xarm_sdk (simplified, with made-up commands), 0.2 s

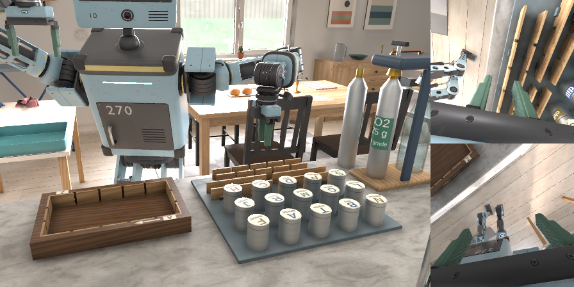R 346 -199 389, 0 0 -100, 0 -100 0, 110. L 275 467 119, 0 0 -100, 94 34 0, 36. Base. Camera 1348 361 505, -94 -4 -35, -5 100 1
right.set_servo_cartesian([346.0, -199.0, 389.4, 180.0, 0.0, 0.1])
right.set_gripper_position(850)
left.set_servo_cartesian([275.1, 467.1, 119.4, -179.8, -0.3, 110.1])
left.set_gripper_position(279)
base.move(0.0, 0.0, 0.0)

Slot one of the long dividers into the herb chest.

right.set_servo_cartesian([344.6, -197.9, 390.1, 180.0, 0.0, 0.1])
left.set_servo_cartesian([274.0, 468.0, 119.5, -179.8, -0.2, 110.1])
base.move(29.8, -19.4, 0.9)
